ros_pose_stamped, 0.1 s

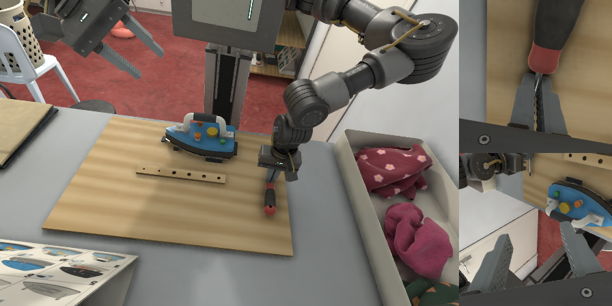R 546 -73 1147, -28 61 -74, 31 -67 -67, 52. L 493 244 806, 0 0 -100, 3 -100 0, 5. Camera 917 126 1367, -66 -3 -75, -17 98 11
right_pose: {position: {x: 0.5463, y: -0.0734, z: 1.1475}, orientation: {x: -0.912, y: -0.201, z: 0.075, w: 0.350}}
right_gripper: {position: 0.0517}
left_pose: {position: {x: 0.4930, y: 0.2440, z: 0.8060}, orientation: {x: 1.000, y: 0.016, z: 0.001, w: 0.000}}
left_gripper: {position: 0.0048}

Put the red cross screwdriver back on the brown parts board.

right_pose: {position: {x: 0.5464, y: -0.0736, z: 1.1473}, orientation: {x: -0.912, y: -0.201, z: 0.075, w: 0.350}}
left_pose: {position: {x: 0.4932, y: 0.2435, z: 0.8059}, orientation: {x: 1.000, y: 0.015, z: 0.001, w: 0.001}}
left_gripper: {position: 0.0000}
